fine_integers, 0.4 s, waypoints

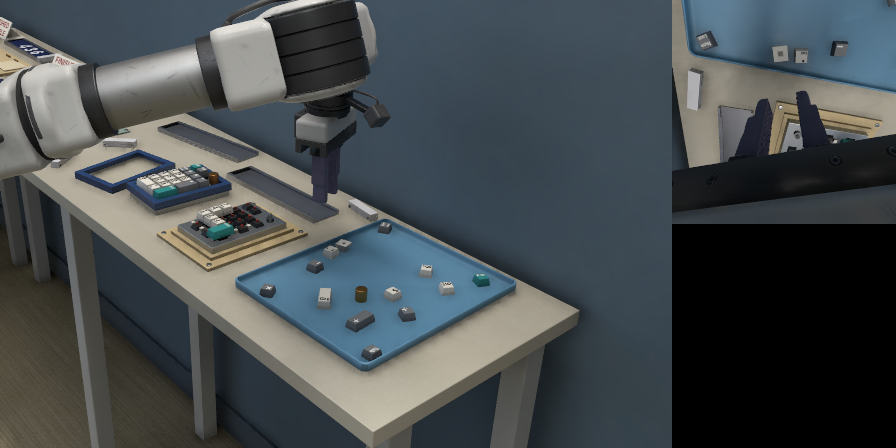R 744 173 94, 0 -1 -100, -78 -62 1, 26. Base. Camera 225 -798 593, 43 78 -45, 88 -47 3
74425,17305,9402,28235,-13621,20,2626,0,0,0

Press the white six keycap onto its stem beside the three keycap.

77787,15216,4425,26982,-16015,-21,2626,-56,-9,-1
